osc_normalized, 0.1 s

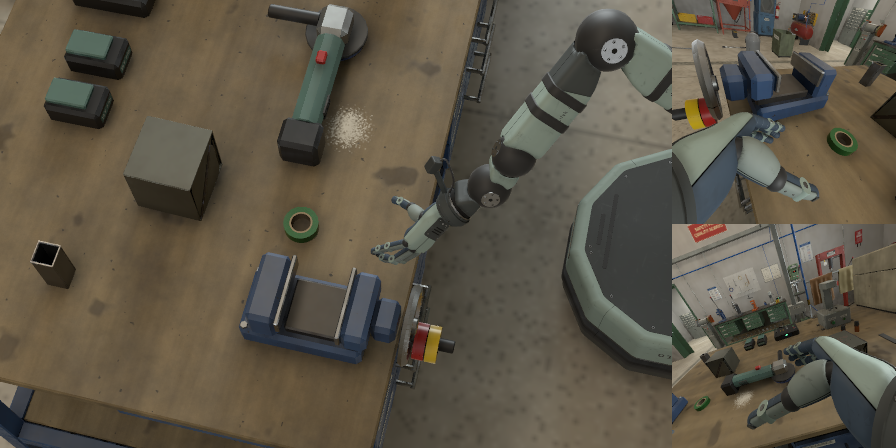R 492 -47 273, 43 82 -38, 89 -46 1, 81, tips 13 -10 103, 18 89 104, 3 90 105, -11 90 102. L 607 412 76, 78 -24 -58, -12 -96 24, 81, tips 12 7 104, 18 -87 105, 3 -87 105, -11 -87 102. Camera 409 1191 1791, 15 -40 -90, -97 -24 -5

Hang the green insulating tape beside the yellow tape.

[0.000, 0.000, 0.000, 0.000, 0.000, 0.000, -1.00, 0.000, 0.000, 0.000, 0.000, 0.000, 0.000, 0.000, 0.000, 0.000, 0.000, 0.000, 0.000, 0.110, 0.006, -0.013, 0.070, 0.057, -0.066, -1.00, 0.000, 0.000, 0.000, 0.000, 0.000, 0.000, 0.000, 0.000, 0.000, 0.000, 0.000, 0.000]
